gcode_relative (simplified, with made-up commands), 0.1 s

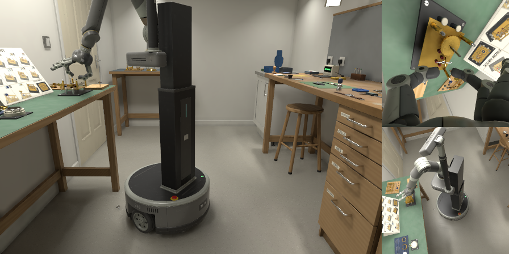R 420 330 978, 47 17 -87, 51 75 42, 24, tips 0 -25 157, 30 124 157, 0 22 160, -30 124 157. Base. Camera -1003 1206 1130, 53 -79 -30, -83 -55 0

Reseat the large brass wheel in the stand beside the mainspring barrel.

G91 G1 X2.1 Y0.1 Z-1.6 A-0.4 B0.3 C0.0 S21.0
M100 (index) 0.0 -1.7 1.6
M100 (middle) 0.0 -1.4 -0.9
M100 (ring) 0.0 -2.8 1.8
